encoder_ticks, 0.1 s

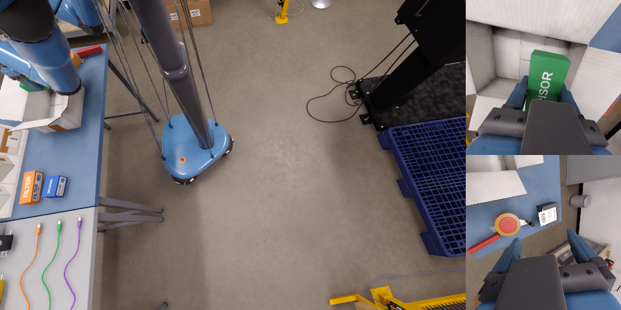R joints 12 16 129 5 -112 -100, 540 -298 1164, 54 -4 -84, 84 3 54, 94. L joints -34 29 81 0 -110 33, 513 -73 1004, 1 -1 -100, -1 -100 1, 58. Torso joints 786. Base. Camera -276 674 1692, -2 -33 -94, -98 17 -4
2189,2231,3517,2105,769,909,94,1666,2378,2975,2049,799,2425,58,786,0,0,2048

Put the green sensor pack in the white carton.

2188,2230,3518,2104,769,909,94,1666,2364,2894,2052,888,2425,47,786,0,0,2048
